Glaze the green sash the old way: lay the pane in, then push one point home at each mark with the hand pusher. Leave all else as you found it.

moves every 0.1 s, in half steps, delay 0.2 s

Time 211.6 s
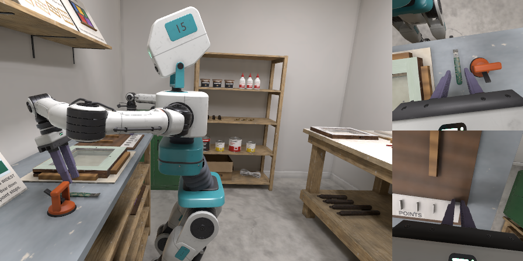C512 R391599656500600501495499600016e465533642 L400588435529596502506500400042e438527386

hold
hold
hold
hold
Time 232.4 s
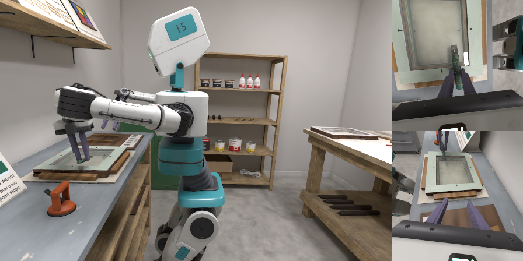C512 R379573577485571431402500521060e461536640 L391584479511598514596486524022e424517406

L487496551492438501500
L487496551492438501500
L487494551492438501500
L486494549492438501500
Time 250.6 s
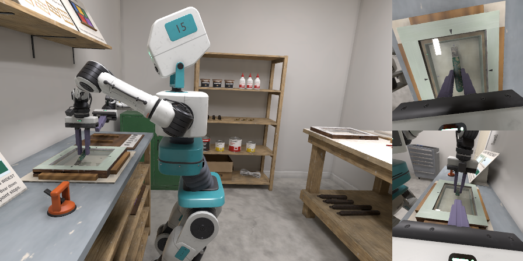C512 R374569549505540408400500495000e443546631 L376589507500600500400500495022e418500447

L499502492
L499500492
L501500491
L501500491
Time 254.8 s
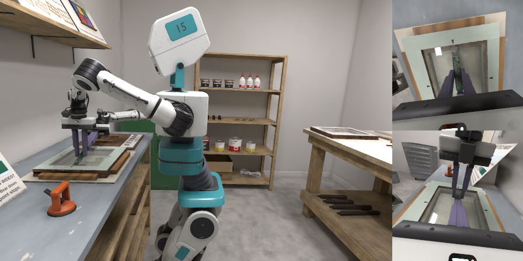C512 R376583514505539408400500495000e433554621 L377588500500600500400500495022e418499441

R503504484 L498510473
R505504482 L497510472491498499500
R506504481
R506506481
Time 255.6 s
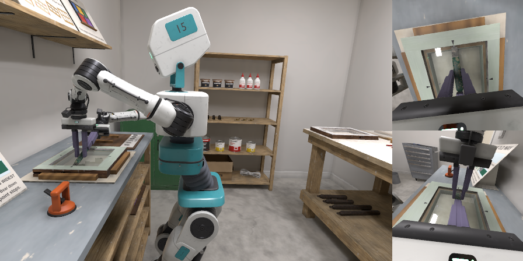C512 R376583513505538408400500495000e433554620 L377589499500600499400500494022e418499441

R508508472
R508508472499496498500 L497506472
hold
hold
hold
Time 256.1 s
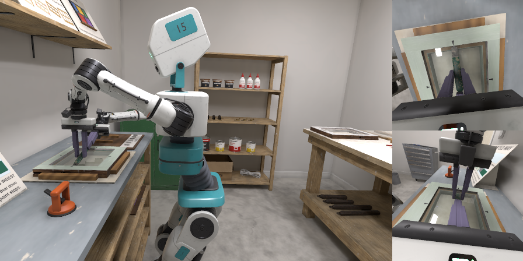C512 R376583513505538407400501494000e432554620 L377589499500600499400500494022e418499441

R511510469
R512510467
R513510464499496498500
R513510462
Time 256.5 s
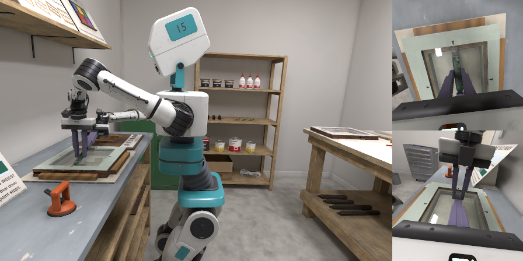C512 R376583513505538407400500494000e432554620 L377589499500600499400500494022e418499441

hold
hold
L497502472
hold
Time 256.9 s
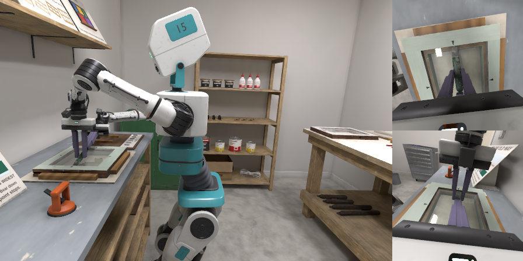C512 R376583512505538408400500494000e432554619 L377590499500600498400500494022e418499441

hold
R508512474
R504510486500498500500 L498500475496500499500
R499508503503502501500 L498498488498500501500
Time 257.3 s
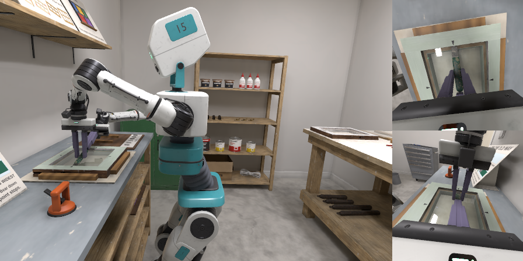C512 R376583512506538408400501494000e432554619 L377590499500600499400500494022e418499441

R497502518 L501496502501500502500
R496490533 L501498504
R497482549 L502498506
R498474564 L500494513
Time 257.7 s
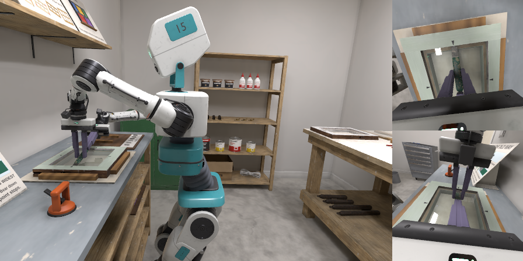C512 R376583515505539408400500495000e434553621 L377589499500600501400500494022e418499440

R495470575 L499490517
R496468579e526474527 L500494513
R496466579 L499498504
R497466575500500500500 L501498497
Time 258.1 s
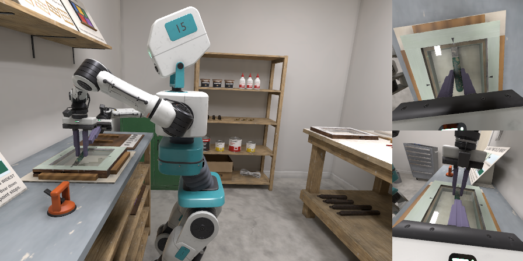C512 R375577530505539408400500495000e439549627 L377588502500600500400500494022e418499443

R496468573
R498474564
R498482547
R499490523
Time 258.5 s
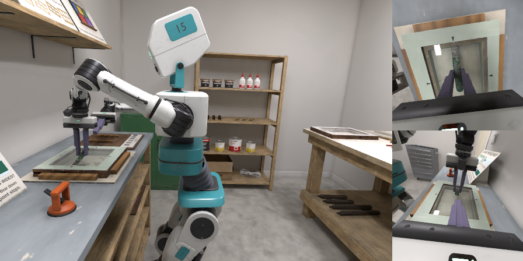C512 R374570547504539408400500496000e444546631 L377588502500600500400500494022e418499443

hold
R500500500
hold
hold
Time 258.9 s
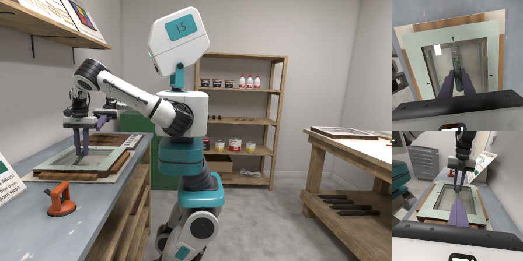C512 R374568551504539408400500495000e444545631 L377588502500600500400500494022e418499443

hold
R500502500
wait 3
R508504498506506500500 L499478503500504500500
R516508491514512498500 L499460503500512500500
R527510485520516498500 L501470504500532500500
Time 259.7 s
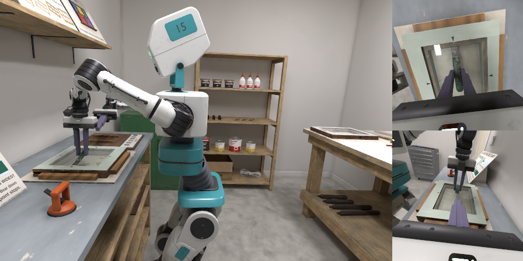C512 R374569551503541409400500497000e445545632 L377586502500600500400500496022e419498443

R530514484524520496500 L499490504500552500500
R532516483528524495500 L499498504500562500500
R534516482528524495500 L499500504500564500500
R534514481526522496500 L500500506500564500500
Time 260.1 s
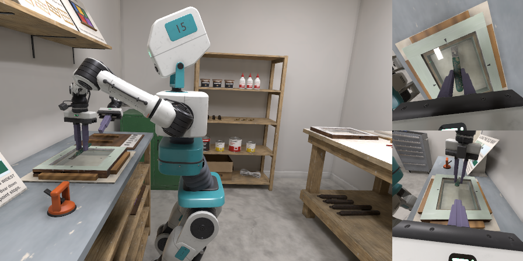C512 R381572548491557418401502513000e454540637 L377582503500600500405500530022e418499442

R529512480526522496500 L498500507500562500500
R529510478525524494500 L500500506500562500500
R529508474521526493500 L501500508500564500500
R527506468516530493500 L500500506500564500500
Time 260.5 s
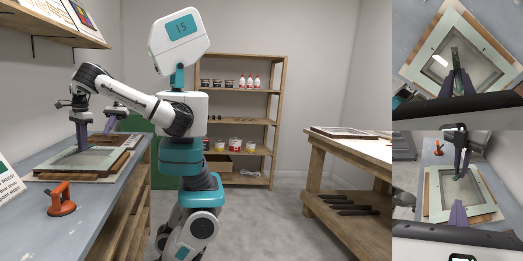C512 R388574543479572434405501530000e456536639 L377582505500600500430500572022e417502442

R526504462514532491500 L498500507500564500500
R522502459514532491500e450478474 L498500507500564500500
R520502460514534491500e438470464 L500500506500564500500
R520500458511534490500 L500500506501562502500
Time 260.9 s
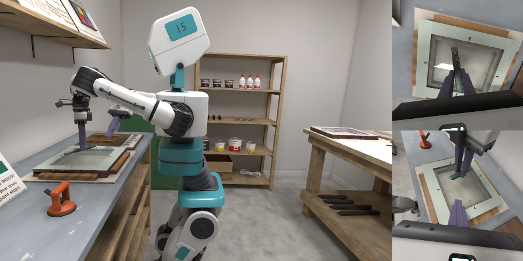C512 R394575535470581449414501552000e448532635 L376582506500600500473500596022e415505443

R519500456510534492500 L498500507501562502500
R517498450504532499500 L500500506500564500500
R514496447497532505500 L500500506500564500500e497506505
R513496443493532511500 L501500508500564500500
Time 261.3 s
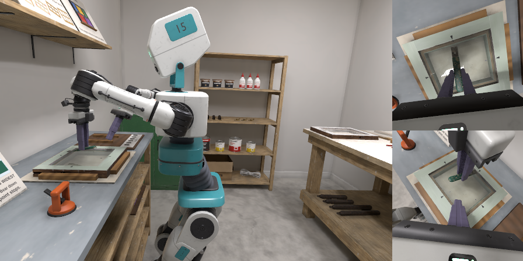C512 R398575525462585464430499572000e433526623 L376582507500600500522500598022e414508443

R510496440490532514500 L501498508500564500500
R510498440490534514500 L500500506500562500500
R510498442491532511500 L499500504500562500500
R508496453493526511500 L500500506500564500500
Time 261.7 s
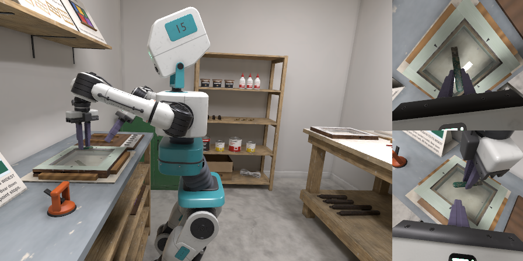C512 R400574512446579471450499587000e419523605 L376582509500600500565500576022e414510444

R506496467494520508500 L498500507500564500500
R505500482495510504500 L498500507500564500500
L500502506500562500500
R501500502500500500500 L500510506500554500500
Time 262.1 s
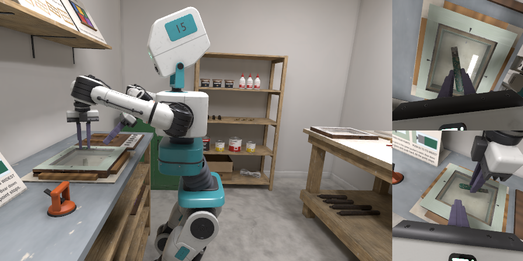C512 R402574504437574476464500593000e412521589 L376582510500600500593500536022e413512445

L500518506500542500500
L501524504500522500500
L501524502500506500500
L500516500
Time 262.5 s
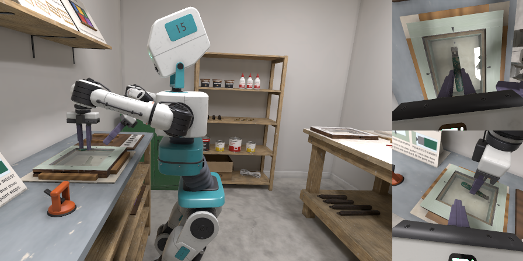C512 R402574504437574476464500593000e412521589 L376586512500600500600500505022e412515446

hold
hold
hold
hold
hold
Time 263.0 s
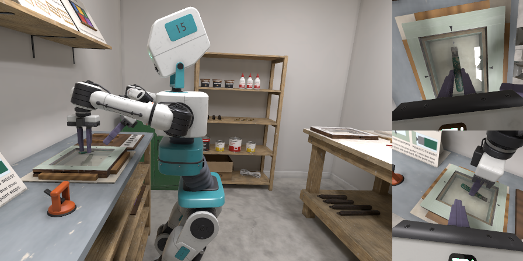C512 R402574504437574476464500593000e412521589 L376588512500600500600500505022e412516446

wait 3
L501504502
L501508504
L500508506
L500506506
hold
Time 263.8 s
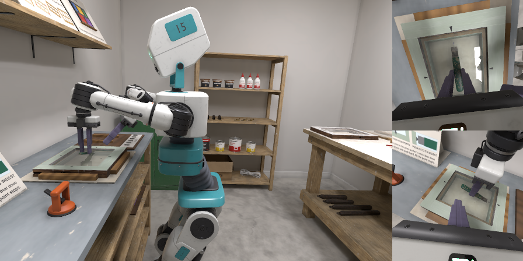C512 R402574504437574476464500593000e412521589 L376589512500600500600500505022e412517446

L501500502
L500500500500502500500
L500500500
hold
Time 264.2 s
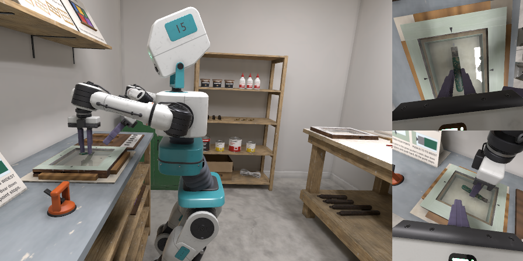C512 R402574504437574476464500593000e412521589 L376590513500600500600500505022e412517447

hold
L500502500
hold
L500502500
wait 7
L501502502
L499502504
L499502504
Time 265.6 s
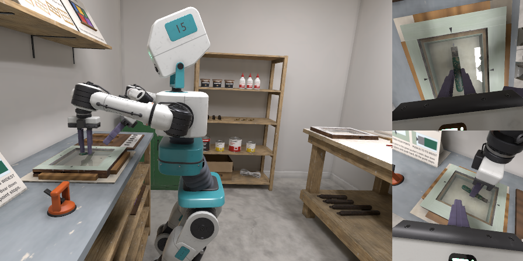C512 R402574504437574476464500593000e412521589 L376590513500600501600500504022e412517447

L499502504
hold
L501502504
L500502506
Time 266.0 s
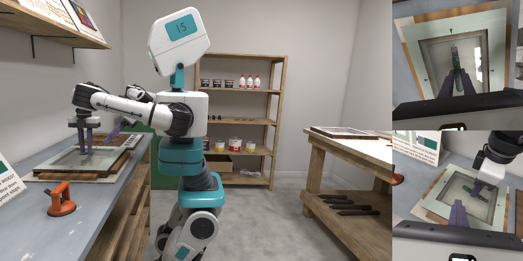C512 R402574504437574476464500593000e412521589 L376590514500600501600500504022e412517447

L501502508
L501502508
L500502506
L498502507
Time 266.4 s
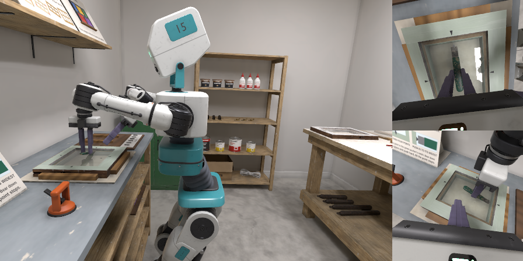C512 R402574504437574476464500593000e412521589 L376590515500600501600500504022e412518449

L499502509
hold
hold
hold
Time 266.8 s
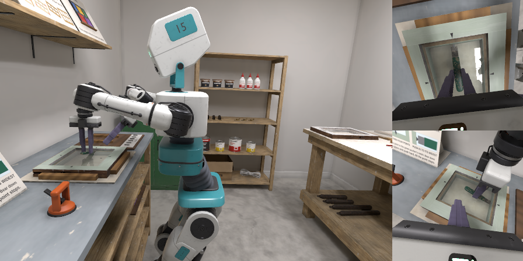C512 R402574504437574476464500593000e412521589 L376590517500600501600500504022e412518451

L499502504
L499502511
L501502515
L500502513
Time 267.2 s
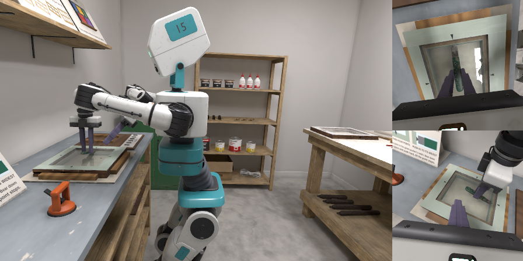C512 R402574504437574476464500593000e412521589 L376590518500600501600500505022e412518452

L501502508
hold
hold
R489504497497504505500 L499498504494500500500
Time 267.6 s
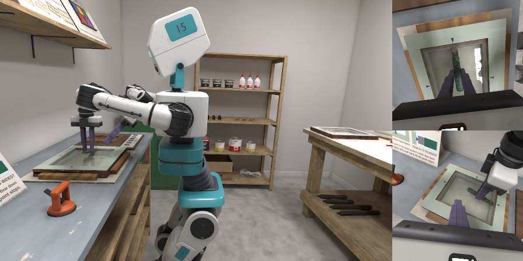C512 R402574504437574476464500593000e412521589 L376590520500600501600500505022e412518454

R478508497492510509500 L501496510489500499500
R469512495485516513500 L502498512
R462514493483518518500e493518484 L503504516500502500500
R458514493483520520500 L502506520504502499500
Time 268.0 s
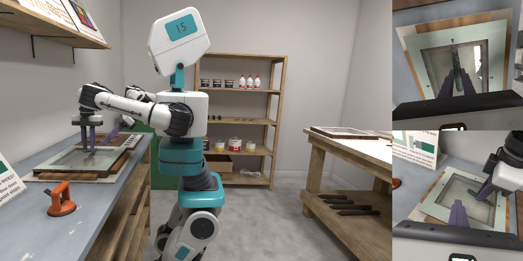C512 R398575503431569476471504596000e411524587 L376589521500600495600500505022e413518459

R459516497483520518500 L504506524506502500500
R459516497483520518500e491516473 L504506524
R460514499483520518500e493500466
R460512499482520521500e493496465
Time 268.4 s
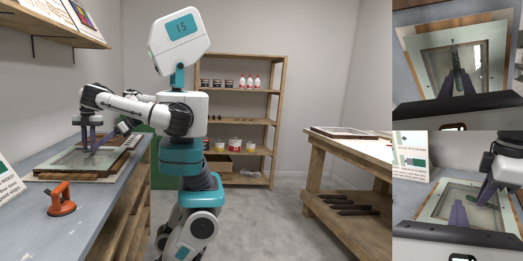C512 R388579501419555480484513598000e410528581 L376589521500600495600500505022e413518459

R460514500483518518500e496498461
R460518500489512512500e496488476
R459520505496504506500e502480487
R465516507e503482501
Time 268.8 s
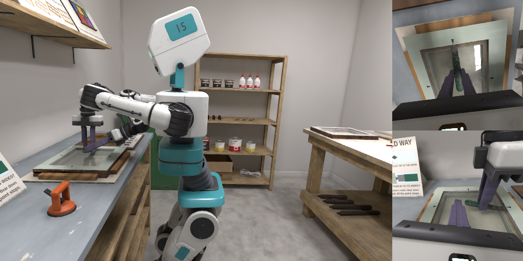C512 R379582501410542485495523597000e409527574 L376590521500600495600500505022e413518460

R475514506
R487508504
hold
R499500503
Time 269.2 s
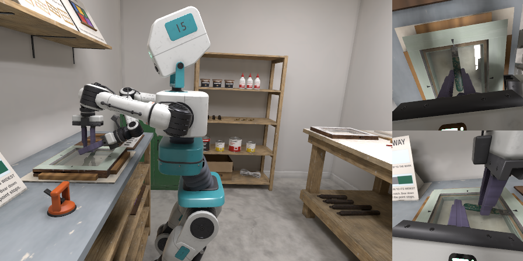C512 R374585501410541485495523597000e409525575 L376590521500600495600500505022e413518460

hold
hold
hold
R499500504
R500500506498502501500
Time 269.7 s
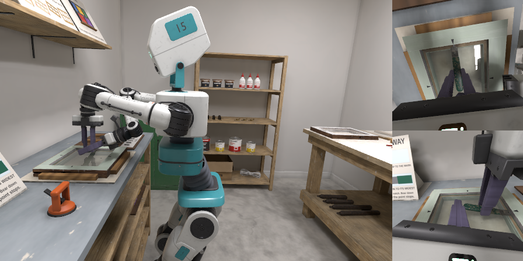C512 R374585501410541485495523597000e409525575 L376590521500600495600500505022e413518460

hold
hold
hold
R497502511
R496504520501502497500 L504504526
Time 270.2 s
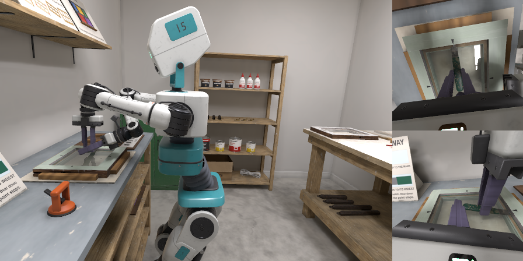C512 R374585502410541486495524597000e409526575 L376590521500600495600500505022e413518460

R498504520501504497500
R498504520 L505504528508502499500
R497506524502504499500
R495508529504506499500 L505504528
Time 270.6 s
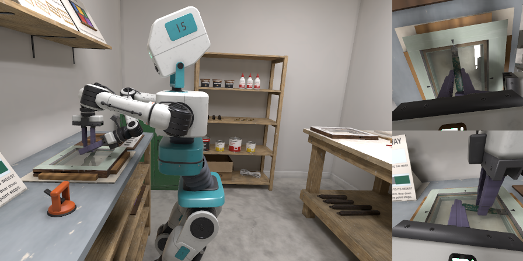C512 R373585504410542486496523597000e409526577 L376590521500600495600500505022e413518460

R494508533504508499500
R493510538504510499500
L504504526
hold
